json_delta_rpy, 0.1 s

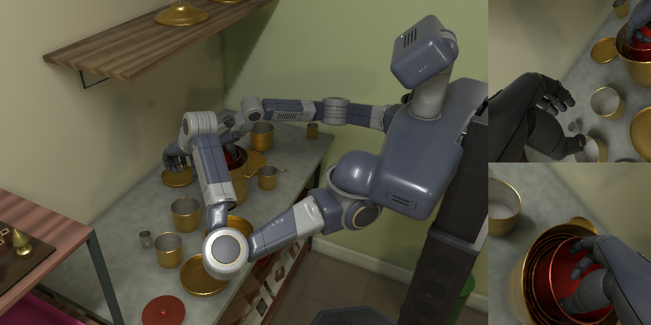R 612 28 146, -10 -5 -99, 92 37 -11, 54, tips 10 15 127, 24 104 123, 4 64 125, -13 106 124, -28 67 109. L 539 269 288, 0 0 -100, -97 24 0, 43, tips 15 -18 124, 21 -75 125, 4 -76 125, -12 -76 122, -28 -78 110. Base. Camera -154 879 970, 51 -63 -58, -78 -62 -1

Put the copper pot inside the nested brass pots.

{"right": {"position": {"x": 0.4, "y": 0.0, "z": -15.2}, "grip": 1.00}}
